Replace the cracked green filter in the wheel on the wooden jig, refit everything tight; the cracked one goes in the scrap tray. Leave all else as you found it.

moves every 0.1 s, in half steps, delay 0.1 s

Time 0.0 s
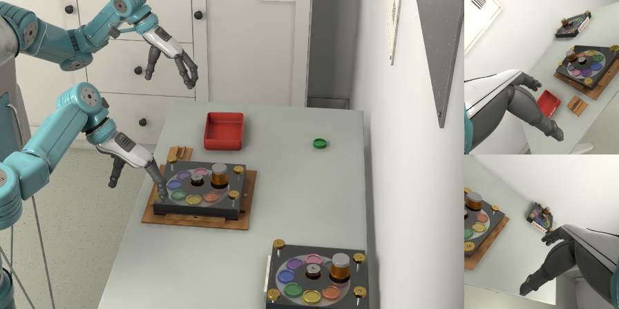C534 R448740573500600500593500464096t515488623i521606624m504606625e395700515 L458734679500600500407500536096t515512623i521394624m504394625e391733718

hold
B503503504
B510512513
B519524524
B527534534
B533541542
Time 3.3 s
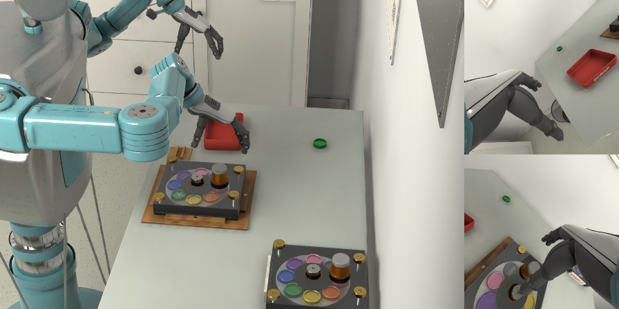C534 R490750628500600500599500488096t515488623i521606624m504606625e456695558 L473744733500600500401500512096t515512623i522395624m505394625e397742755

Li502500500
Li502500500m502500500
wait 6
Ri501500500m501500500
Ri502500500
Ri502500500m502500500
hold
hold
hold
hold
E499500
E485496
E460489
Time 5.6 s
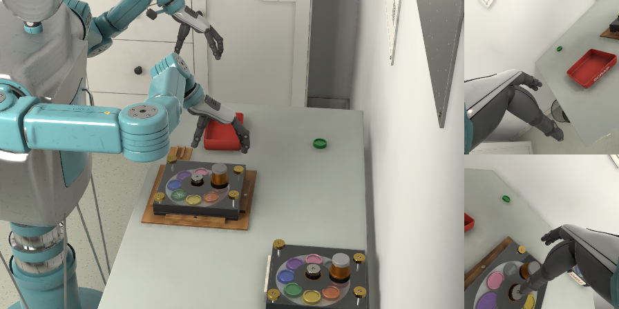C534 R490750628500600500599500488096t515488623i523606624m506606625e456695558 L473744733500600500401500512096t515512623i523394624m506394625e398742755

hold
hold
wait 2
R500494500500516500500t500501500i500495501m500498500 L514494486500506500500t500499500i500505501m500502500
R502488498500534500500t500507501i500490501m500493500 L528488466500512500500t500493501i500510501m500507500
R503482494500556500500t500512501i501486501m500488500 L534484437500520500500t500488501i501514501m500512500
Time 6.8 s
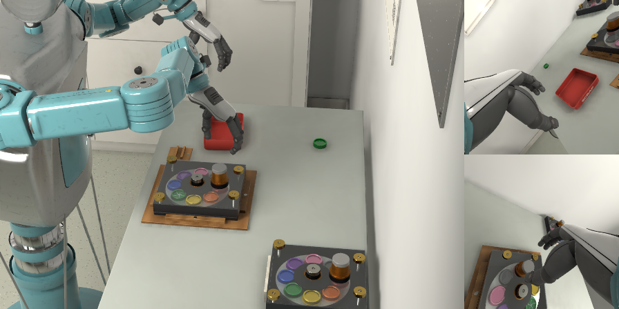C534 R491745625500600500571500430063t515507624i524584626m506588625e457686572 L481741711500600501406500534063t515493624i524416626m506413625e412729761

R515506460500578500500t500510500i500493500m500488500 L490512386498528500500t500490500i500507500m500512500e573514469
R515516462500578500500t500508500i500494500m500495500 L488514387498528498500t500492500i500506500m500505500e574538450
R514524466500580500500t500502500i500496500m500495500 L482518389498528500500t500498500i500504500m500505500e571548439
R512528468500574500500t500503500m500497500e501522526 L476522392498528500500t500497500
R511532472498550500500t500505499i500496499m500495499 L473526395498528500500t500495499i500504499m500505499
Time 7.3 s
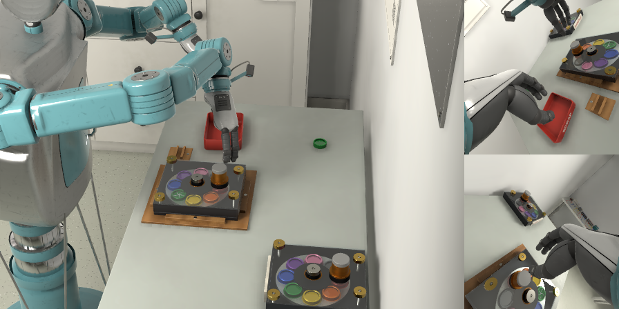C534 R495747615500600501507501400036t515522625i524571626m506574625e457689579 L478744682500600500417500556036t515478625i524429626m506427625e430732752

R509536475498522498500t500501500i500499500m500499500 L469530397500528500500t500499500i500501500m500501500
R507538479500506498500t499500500e504530487 L463536402500528500500
R508538483t500499500e502532484 L458542407498528500500t500501500
R506536487i500501500e503530492 L453550417498528500500i500499500
R505532491 L451554430500528500500
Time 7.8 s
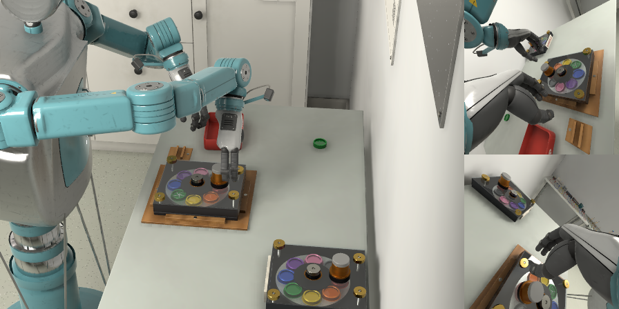C534 R498756609500600500483500401032t515523624i524570626m506571625e458696579 L470753656500600500433499575032t515477624i524430626m506430625e442744734

R503530494 L456548451500522500500
R501526494 L466538470498516500500
R500520498 L480522486
R500514500
R500508500
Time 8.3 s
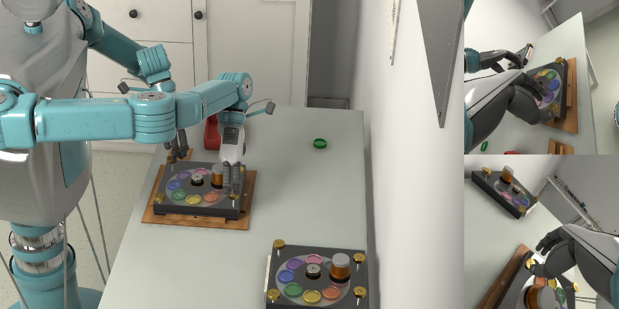C534 R498763607500600500484500401032t515523624i524570626m506571625e458700579 L460764644500600500447500585032t515477624i524430626m506429625e439751727

L502500500500500500500
hold
L500500500
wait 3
R501478494537506503500e502476439
R500456488571514503500e494464372
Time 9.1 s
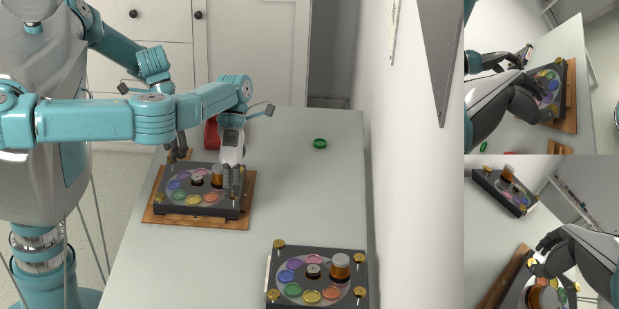C534 R498764607500600500484500401032t515523624i524570626m506571625e458701579 L460764644500600500447500585032t515477624i524430626m506429625e439751727

R500446482589518499500
R496456486592518494500
R497464490596526492500
R495470491600534491500
R495476491602542495500 L500500500
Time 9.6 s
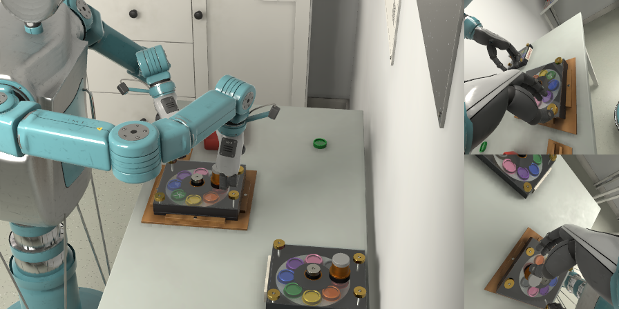C534 R498753607508574566471565430032t515523624i524570626m506571625e451700542 L460764644500600500447500585032t515477624i524430626m506429625e439751727

R493478493601548501500
R494480497596554510500
R494484501593554514500
R492486503587554521500
R492488503584552528500 L500500500500502500500
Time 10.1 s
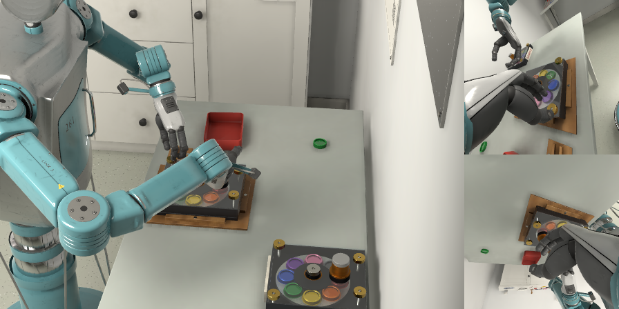C534 R498745608544503590457588519032t515523624i524570626m506571625e429721519 L460764644500600500447500585032t515477624i524430626m506429625e439751727

R493488507579550532500 L500500500500514500500
R495490507575548537500 L500500500500530500500
R495492507570544544500 L500500502500554500500
R495494507564540546500 L500500502500576500500
R495494509557536549500 L502500502500588500500
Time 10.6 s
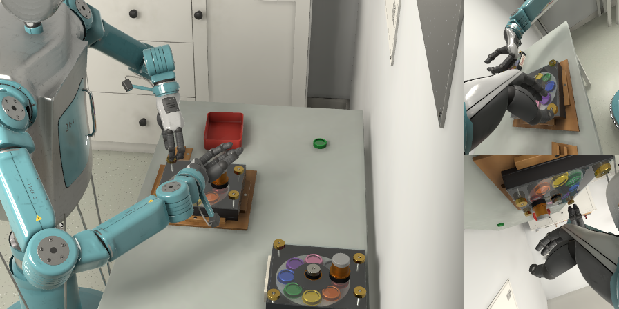C534 R498740608582473550460537584032t515523624i524570626m506571625e412740518 L460764644500600500467500594032t515477624i524430626m506429625e440748730

R497494508549534552500 L500500500500590500500
R499494506539528556500 L500500500500592500500
R499496504531524557500 L498500502500592500500e539488455
R500500502523518558500e538448483 L500500502500592500500
R500506502515514557500 L498500500500592500500
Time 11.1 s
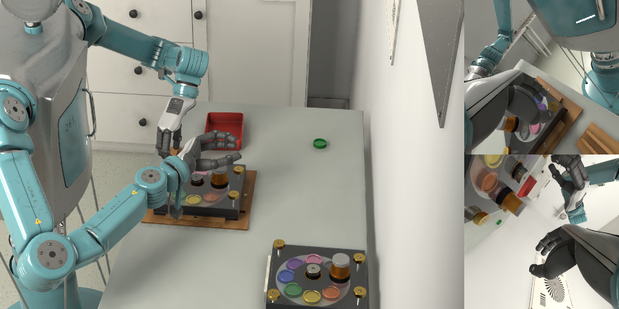C534 R498740608598504518483485597032t515523624i524570626m506571625e412740518 L460764644500600500545500589032t515477624i524430626m506429625e450742725

R502508502507510558500 L500498500500592500500e547466444
R504510501499506559500 L500498500500592500500e554440453
R504514501494500561500 L500500502500592500500e557422456
R504518501492496564500 L500500502500590500500e551418453
R504516501491494560500 L500500502500580500500e539428455
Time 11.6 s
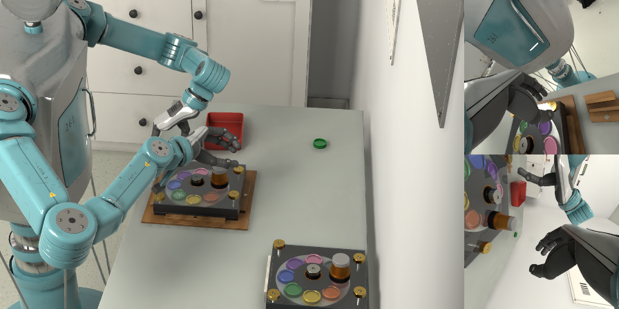C534 R498744609584553511502477597032t515523624i524570626m506571625e425720515 L460764645500600500596500526032t515477624i524430626m506429625e463730712

R506512501493494553500 L500500502500568500500e529438458
R506514499492494551500 L500500502500562500500e523444461
R508516499495494553500e537446534 L500500500500562500500e519442459
R508518501495496553500e535490536 L500500500500564500500e515440458
R505524505497496555500e535514540 L500498500500568500500e512434454
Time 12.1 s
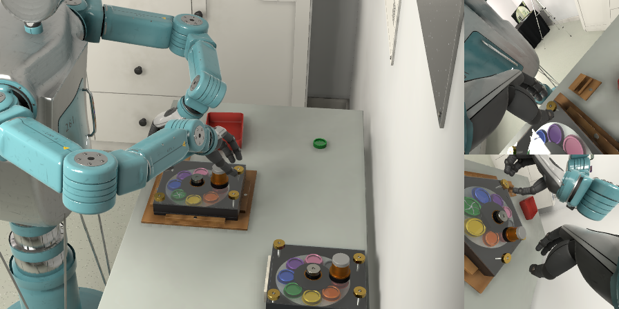C534 R498750608549587508507487599032t515523624i524570626m506571625e437696521 L460764645500600500593500463032t515477624i524430626m506429625e470714700

R505532505497496555500 L500498500500576500500e508430451
R505540505494498551500 L498500500500576500500e502444453
R504550503491500539500 L498500500500562500500e500458466
R502550504489502528500 L500500500500540500500e499468478
R500532502492502515500 L500500500500518500500
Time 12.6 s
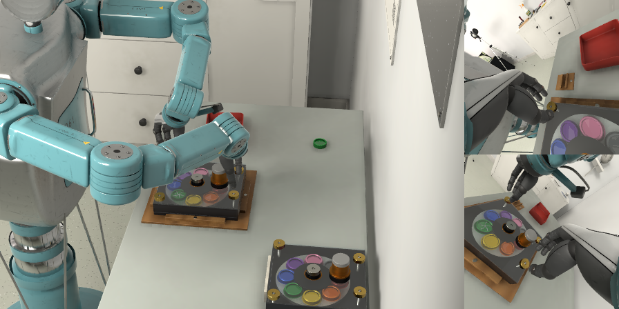C534 R498760609507600504508496600032t515523624i524570626m506571625e446701533 L460764645500600500554500416032t515477624i524430626m506429625e472699689

hold
hold
hold
hold
hold
hold
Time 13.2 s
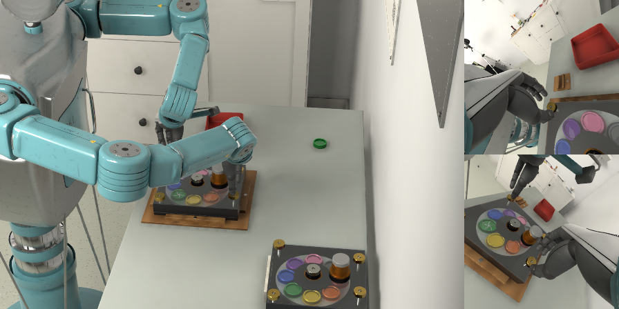C534 R498764609500600500509500600032t515523624i524570626m506571625e448702537 L460764645500600500547500412032t515477624i524430626m506429625e472697687

R500500500500504500500 Lt500501500
R500504498500516500500 L500506500
R500510498500524500500 L500510498
R500512500500522500500 L500512498
R500512500500516500500 L500512500
R500512500500512500500 L500512500
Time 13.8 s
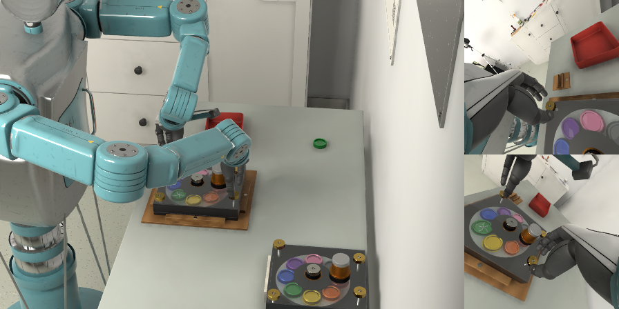C534 R498765609500600500521500598032t515523624i524570626m506571625e447701535 L460765645500600500547500412033t515477624i524430626m506429625e472698687

R500512500500510500500 L500510500
R500512500 L500510500
R500510500500506500500 L500512500
R500510500 L500512500
R500510500 L500510500
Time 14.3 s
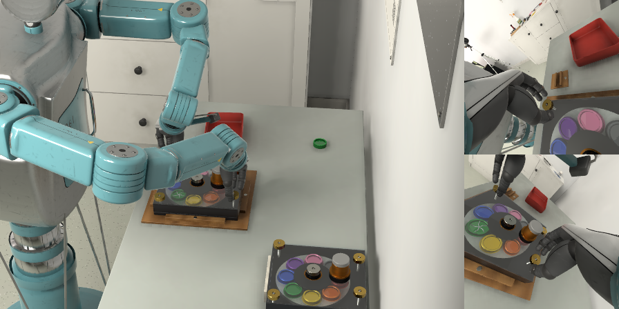C534 R498768609500600500529500596032t515523624i524570626m506571625e447702534 L460768645500600500547500412033t515477624i524430626m506429625e472700687

R500510500 L500508500
R500508500 L500506500
R500506500 L500506500
R500508500 L500508500
R500500500 L500500500
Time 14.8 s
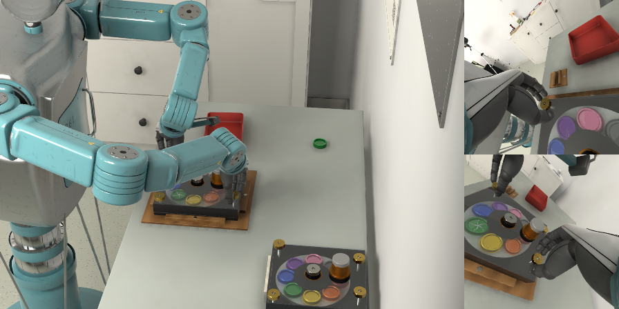C534 R498770609500600500531500595032t515523624i524570625m506571625e447703534 L460770645500600500547500412033t515477624i524430626m506429625e472701686

Ri500501500
Rt500499500
hold
Lt500500501
hold
R500500498 Lt500498500i500503500m500503500
Lt500494500i500505500m500508500
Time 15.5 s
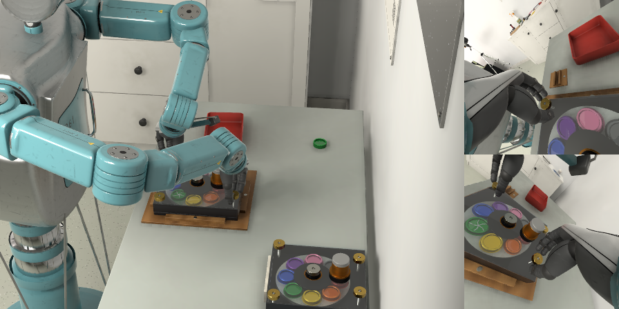C534 R498770609500600500531500595033t515522624i524571625m506571625e447703534 L460770645500600500547500412033t515477625i524430626m506429625e472701687

L500502500500498500500i500505500m500505500
L500502500500500500500t500494500i500506500m500505500
R500500500500502500500t500502500i500497500m500498500 Lt500494500i500506500m500504500
R500498500t500503500i500498500 L500500500t500494500
R500498500500506500500t501511498i499494499m500494498 L500498500498494502500t500496499i499502499m500501499
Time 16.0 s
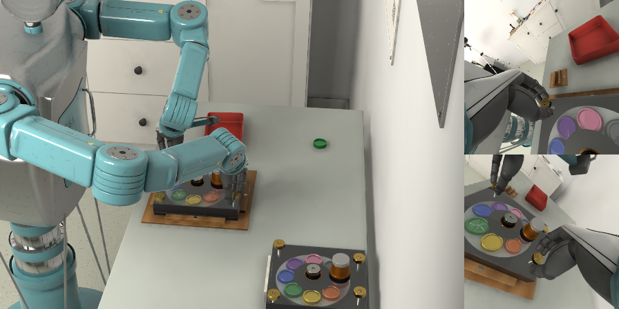C534 R498770608500600500532500595031t515523624i524570625m506570625e447703534 L460770645501600500547500412019t515471625i524437626m506437626e472701687

R500496500500526500500t502520495i499491498m500490497 L500498500498470502500t501489497i499505498m500504498
R500496500500550498500t500499500i500501500m500501500 L500500500500444500500t501483494i498509497m500508496
R498496502500560498500t499493502i501504501e498458496 L500498500500432500500t502487495i499507497m500506497e500506534
R498496502500562500500t499492502m500505502e498486496 L500498500500430500500t502488497i499509498m500507498
R498500502500566502500t500496501m500502501 L500498500500428500500t502487496
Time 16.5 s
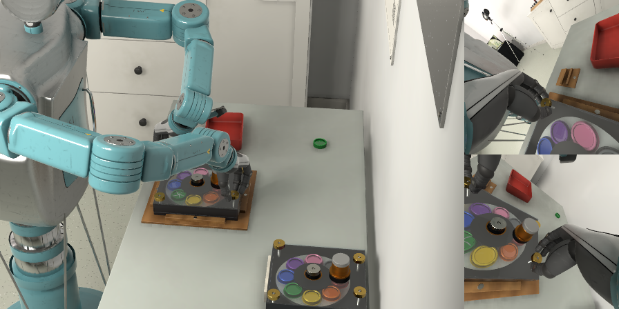C534 R498770608500600499561500579026t515527624i524568625m506568625e446696533 L460770645500600499577500437016t515469624i524438625m506438625e472702692

R502500500502572500500t500499500 L500498500500424500500t503484495i498510497m499508497
R502500500502578498500t500501500m500499500 L500498500500422500500t503485495i498509497e494502561
R502500502500586498500 L500498500498418500500t502486496i498508497m500507497
R502500502500594500500 L500500500498410500500t502487496i499507498m500505498e487498574
R502500502500604500500e535518568 L500500500500398500500
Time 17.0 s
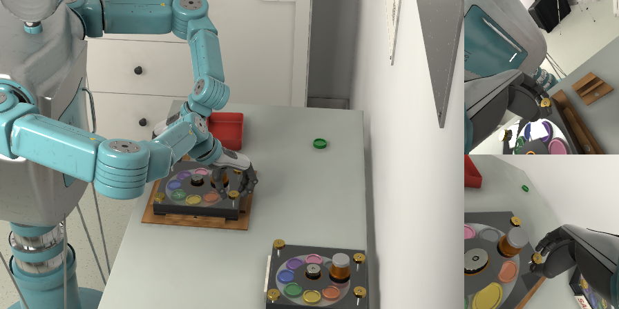C534 R498770608500600499598500521028t515525625i524569625m506568626e448700536 L460770645500600500600500503016t515469624i524438625m506439625e471704706

R500500500500610500500 L500498500500388500500
R498500500500608500500e531514587 L500498500500386500500t502488497
R498500500500600500500 L500500500498390500500t502487497
R500500500498590500500e518514578 L500500500500400500500t502486496i498508498m500506498e470470562
R500502500498580500500 L500500500500410500500t502489497i499506498m500504498
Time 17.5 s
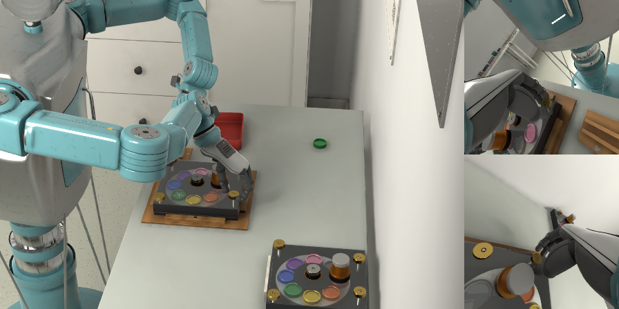C534 R498769608500600501576500435028t515525625i524569625m506568625e455705555 L460770645501600500553499585016t515470624i524438626m506439625e464701728

R500502500498572500500e510506561 L500500500500418500500t501497499i500502499m500501499
R500500500500568500500e507500556 L498500500498424500500t500500499i501500500m500501500e478520535
R500498500500568500500 L498500500498426500500t500499500i500501500m500501500e476554531
R500500500500568500500t500502500i500497500m500498500 L500500500500426500500t501498500i499500500m500501500
R500502500500566500500t500505499i499498499m500498499 L500500500500426500500t501496499i498502499
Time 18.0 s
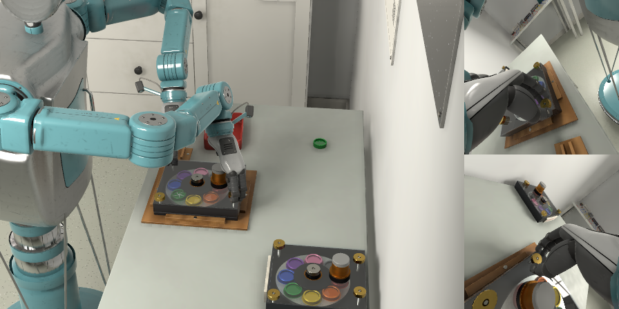C534 R498769609500600500520500402028t515525625i524569625m506568625e458708571 L459770645500600501486500599019t514471624i525438626m506437626e458702738

R500504500500562500500t500502500i500498500m500498500e498508547 L502502500500428500500t501495499i499503499m500503499
R500502500500540500500t500505500i500496500m500495500 L504500499498452500500t500499500i500501500m500502500
R500500500500512500500t500499500 L504500499498486498500t499502500i501499500m500500499
R500500500500476500500i500495500m500495500 L502500500500524500500t500502500i501498500m500499500
R502500500500448500500t501505498i500499499m500499499e504482465 L500498500502552500500t500502500i501497500m500498500
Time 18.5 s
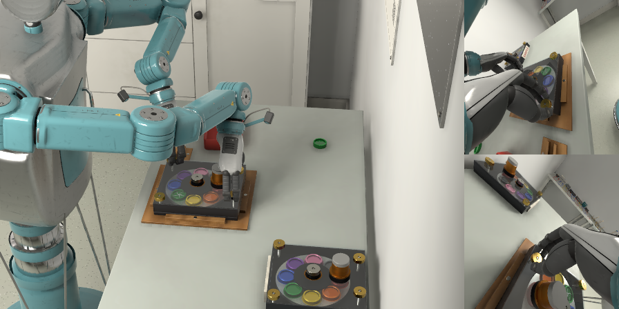C534 R498770609500600500486500401020t515528625i524563625m506562625e457710579 L460770645500600500451500587020t514472625i524438625m507437626e456710738

R502500500500432500500t502515496i499495498m500495497e505462457 L500498500502566500500t500503500i500496500m500497500
R500500500500426500500t503524493i498491497m500492496 L500500500500572500500t500504500i500495500m500495500
R500500500500426500500t502525491i498488496m500490495e500466450 L502500500500574500500t500502500i500495500e516462484
R502500498500424500500 L502500500500576500500t501500500i499497500m500498500
R502500498500420500500t501523492i498487496m499489496 L502500500500580502500i499499500
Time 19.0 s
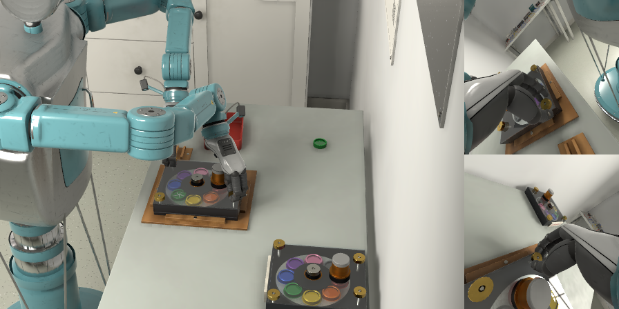C534 R498770609500600500547500412015t516532624i524563625m506561624e458703569 L460770645501600501509499600029t514476625i525432625m507431626e458700737

R502500498500414500500i498488496 L500498500500588502500
R502500500500404500500t502523491 L498498498498598502500
R502500500500394500500 L498500498498608500500
R502500500500386502500t501521493i498490497m501491496e468480409 L498500498500616500500e537514411
R502500500500384502500t501520493 L500500498500618500500
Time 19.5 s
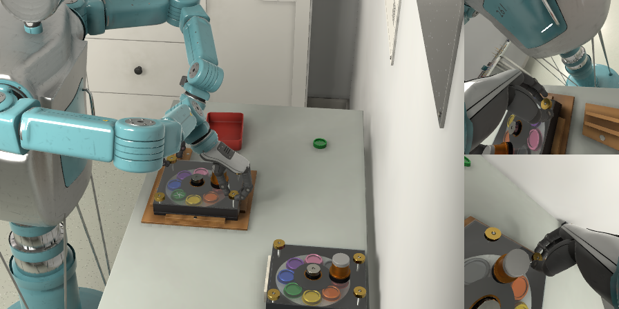C534 R498770608500600499597500477014t516532624i524562625m505560625e454697550 L460770645500600499582500558029t515475625i524431625m507431626e465704725

R502500500502390500500m501492496e467478432 L500500500500610500500e526498406
R500500500502402500500t500516495i498492498m500493497 L500500500500596500500
R500500500502418500500t500507498i499496499m500497499 L502500502502582498500
R498502502500430500500t500501500i500499500m500499500e496466499 L502500500502570498500e507494441
R498502502500436500500t500501500m500499500 L500500500500562498500
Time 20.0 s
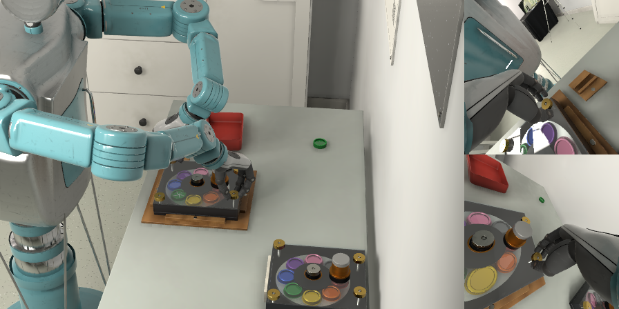C534 R498770608500600500580500560016t516532624i524563625m506561625e447691535 L460770645500600499597500474029t515475625i524431625m507431626e471705703

R500500502500442500500e500500500 L500500500500556500500
R500500502500448500500e496550482 L500502502502552500500
R500502502500446500500e493580479 L500500500502554500500t500497500i500503500m500503500
R500502500500436500500m500498499e497590494 L500500500500564500500t501495499i500502500m500503499
R500502500500426500500t500502499i500501499m500500499 L500502500500572500500t500498500i500501500m500502500
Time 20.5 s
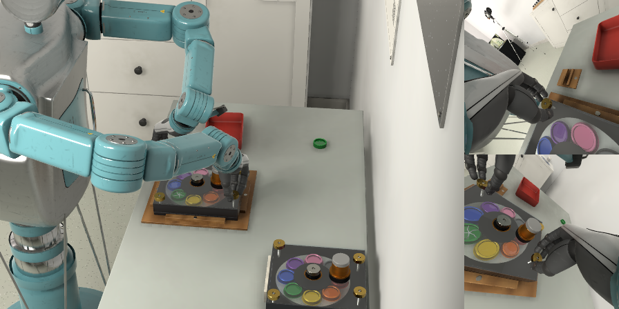C534 R498770608500600500545500589017t516530625i524563625m506561625e447696534 L460770645500600500575500434027t515474625i524432625m507432626e472704692

R498502500502446500500t500497499i500506499m500506499 L500502500500552500500t500496500i500505500m500505500
Rt499495499i499507499m500508500 L500502500500518500500m500504500
R498500500498522500500i499505500m500508500 L500500500500476498500t500497499i500501499m500502499e501496510
R502498500498558500500t500497501i500500501m500503501e491454479 L500500500500440498500t501489497i499503499m499505498
R502496500500572500500t500499501 L500500500500428500500t502481494i498507498m499509496
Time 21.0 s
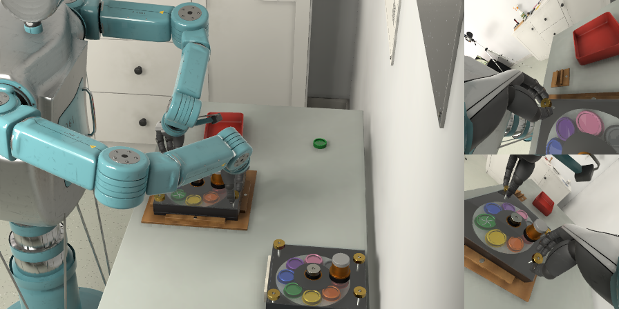C534 R498770608500600499523501597029t515526624i524570625m506570625e447705536 L460770645500600500558500418019t515470624i524436625m507436625e472703688

R500496500500568500500m500499501 L500500500500432502500t503478492i498510497m499511495
R496500501500564500500e498466498 L498500500500436500500
R496500502500568500500e498504496 L498500500500432500500t502480493i499510497m500510496
R500500500502574500500 L498500500498426500500t502481493e495502559
R502498500502582498500 L498500500498420500500t502482494i499509497m500508497
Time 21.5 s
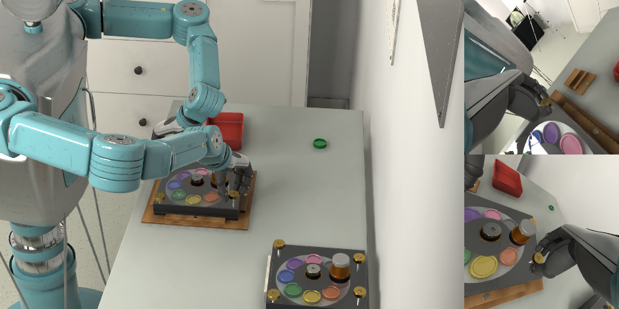C534 R497770608499600499575501566029t515525625i524568625m506569626e446695533 L460770645500600500595500468015t515468624i524438625m506438624e472705698

R502498500500590498500 L498500500500414500500t502483495i498508498
R502498502500600498500e528524549 L498500500500402500500t501485495i498507498m500506498e481498585
R502500502500612500500 L498500500500390500500t501486496i498506498
R502500502500616500500e537522586 L498500500498384500500t501488496i499505498m500504498e466488597
R500500500500616500500e534514594 L500500500498386500500t502489497i499504499m500504499
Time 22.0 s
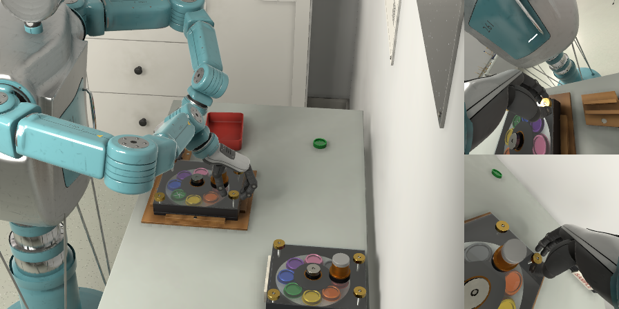C534 R498770609500600500599500484029t515525625i524568625m506569626e451702542 L460770645501600501585499553015t514469624i524438625m506438625e468705719

R500500500498606500500 L500500500500394500500
R498500500498596500500e518518582 L500500498500404500500t502488497
R498502500498588500500 L500502498498414500500t502489497m500505498
R500502500500580500500e509502567 L500500498498422500500e478512533
R500502500500576500500e506490560 L500502498498424502500t502490497
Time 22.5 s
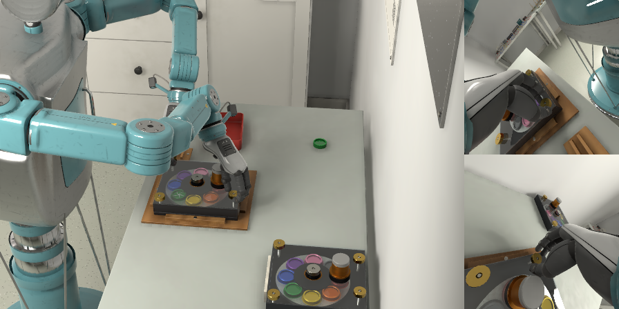C534 R498769608500600500556500417029t515525625i524568625m506569626e457707564 L460770645501600501521499598016t514469624i524438625m506438625e460699735

R502498500500574500500t500502500i500498500m501497500 L500502498500424500500i499504499m500504498
R500500500500572500500t500505499m500497499 L500502498500424500500i499503499
R498504500500568500500t500501500 L502502498500428500500t502491498m500503499
R498504500500546500500t500505500i500495500m500495500 L502500498498450500500t501496499i500501500m500501500
Lt501500500i500499500m500499500
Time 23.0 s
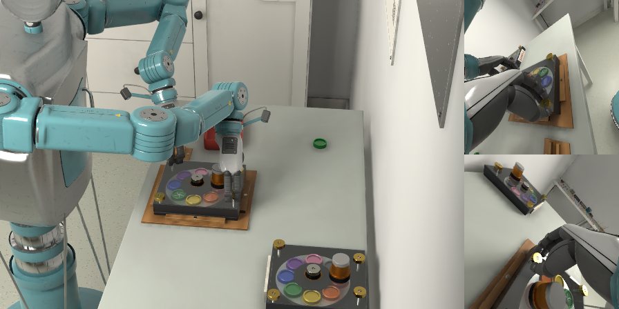C534 R498770609500600500488500401023t515528624i524566625m506566625e457709578 L459770645500600500452500588016t514469624i523438625m506438625e456709739

Rt500502500i499498500m500499500 Lt500501500m500499500
Rt501511497i499495498m500496498 Lt501501500i500498500m500498500
Rt502519493i498491496m500493496 Lt501501500i500497500m500497500
Rt501518494i499491497 Lt501503500i500496500m500496500
Ri499491498m500493498
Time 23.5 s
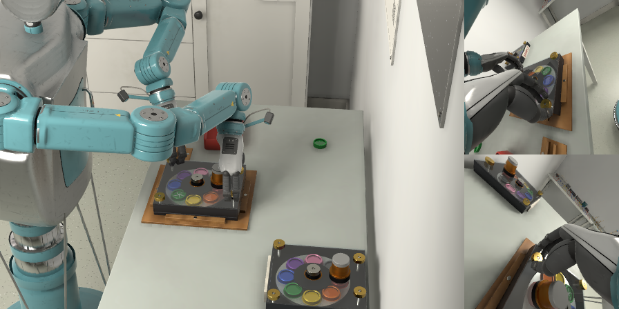C534 R498770609500600500484500401016t515531624i524563625m506562624e457710579 L460770645500600500448500586021t514472624i524436625m506435625e456711738

Rt501516495m499494498 Li500499500
R500498498500490500500t502518494i498491497 L500500500502512500500i500499500
R502498498500464500500t501513496i498493498m500496498 L500500502502536500500t501500500
R502498498500442500500t501511497i499494498m500497499e505474463 L500498502500558500500
R500498498500430500500e507456457 L500498500500570500500
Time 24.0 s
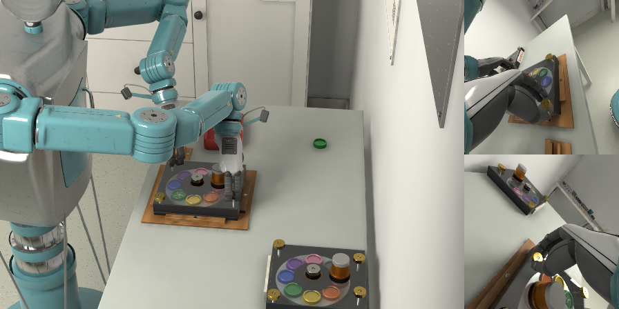C534 R498770609500600500495500400015t515531624i524562625m506561624e457710577 L460770645500600501458499591027t514474624i524433625m506432625e456709738

R500498498500426500500t501512497 L502498500500574500500
R502498498500426500500 L502500500500574500500
R502498498500424500500 L502500500500576500500i500499500
R502500500500418500500t501510497i499495499m500498499 L500500500500584500500t500501500m501499500
R502500500500410500500t500509497i499496499 L498500498500592502500
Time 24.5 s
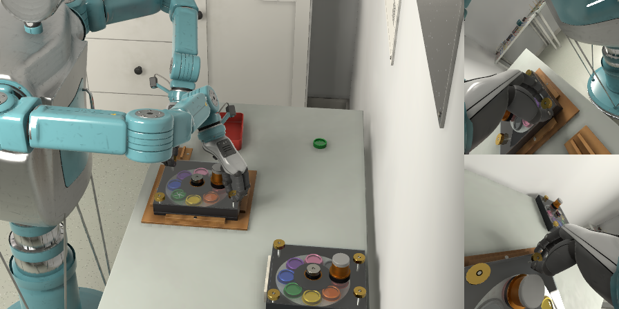C534 R498770608500600500563500423016t515531624i524562625m506561625e458702565 L460770645501600501529499596027t515474624i524432625m506432625e460699735

R502498500500398500500 L498500498500602502500
R502500500500388500500e473474411 L498500498500612500500e536518419
R502500500500384500500t501510498 L498500498500616500500
R500498500502386502500t501512497i499495499m500497499e464476422 L500500500500614500500e532504401
R500500500502396502500i498494498m500496498 L500500500500604500500
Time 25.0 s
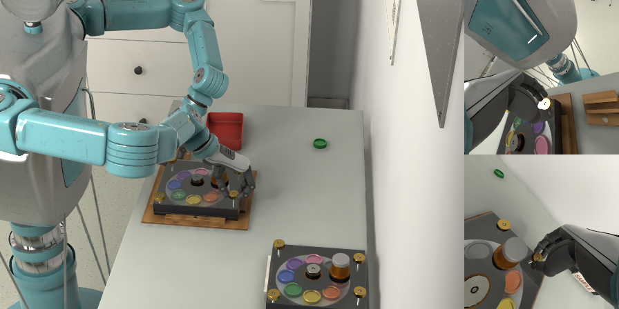C534 R498770608500600499600500507016t515531624i524562625m506562625e452696544 L460770645500600500595500532029t515475624i524431625m507431625e468704718

R500500500502408500500m500496499 L500500500500592500500
R500500500502422500500t500509497i499494498e490468487 L500500500502578500500e510494434
R500500500500432500500m501497499 L500500502502568498500
R502500502500440500500 L502500502500560498500
R502500502500446500500m500496498e499522494 L500500500500554500500
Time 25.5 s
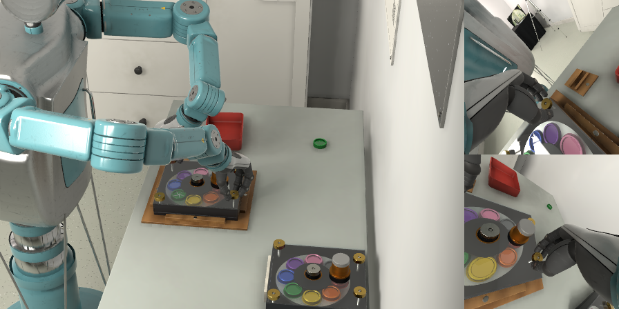C534 R498770608500600500569500572016t515532624i524563625m506562625e447688536 L460769645500600499591500459029t515475624i524431625m507431625e472704699

R502500502500448500500e493564479 L500500500500552500500
R500500500500442500500t501512497e494590481 L500502500500556500500
R500500500500430500500t501514496i498494498m500496499 L500502500500568500500t501495499i500501500m499502499e499488460
R500500500500430500500t501510498i499496499m500497499 L500502500502566500500t500497500i500502500m500503500
R500500500502458500500t500502500i500499500m500499500 L500500500502540498500t500496500i500504500m500504500
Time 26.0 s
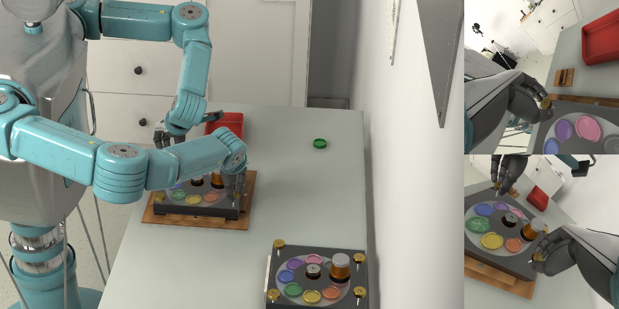C534 R498770608500600500522500597016t516531624i524562625m506561624e447702535 L460770645499600499556500417026t515473624i524432625m506432625e472703690

R498500502502496500500t499499500i501500500m500501500 L500502500500502500500t500497501m500504501
R500498500498538500500t499498500i500501500m500502500 L500500500498460500500t500497500i500504500m500504500
R500498500498566500500t499498500i500502500m500502500 L500500500500432500500t500499500i500500501m500501500
R500498500500572500500t500497500i500503500m500503500e495436489 L500500502500428500500t501494498i500502499m500502498e501506538
R498498500502564500500i500503500e498446496 L500500502500434500500t502489497i499504499m500504498
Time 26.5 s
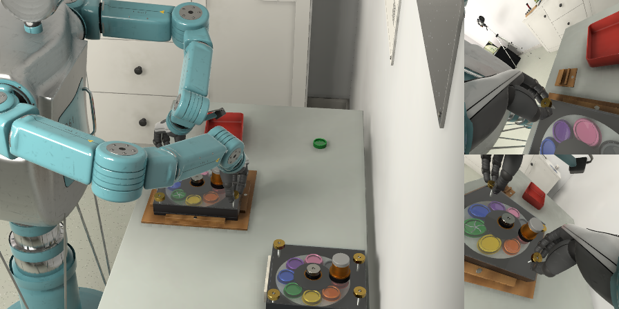C534 R498770608500600499541501591021t515528624i525565625m506564625e447701534 L460770645500600500573500431020t514470624i524435626m507437625e472704691

R496500502500562500500m500503500e498486496 L500500502500436500500t502486496i499506498m499506498
R498500502500568500500t500499500i499502500 L500500502500432500500
R502500500500576500500t500499500m501502501 L498500500500426500500t503485496i499506498m500506498
R504498499502584500500 L498500502500418500500e492502566
R502500502502592498500 L498500502500410500500m500506498
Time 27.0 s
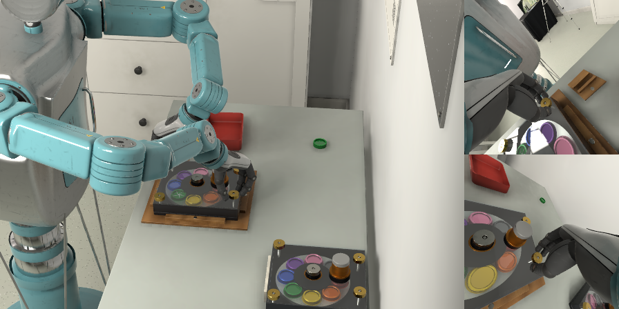C534 R498770608499600499586501550027t515526624i524568625m506567625e446697533 L460770645501600500599499487016t514469624i523437625m506439624e471705703

R502498502500604498500m500501500 L498500502500398500500
R500498502500612500500e536524576 L498500502498388500500e470494597
R500500502500616500500e538516590 L498500502498384500500
R500500500498614500500e532512597 L498500500498388500500t503487496m500505498
R500500500498604500500 L498500500498396500500
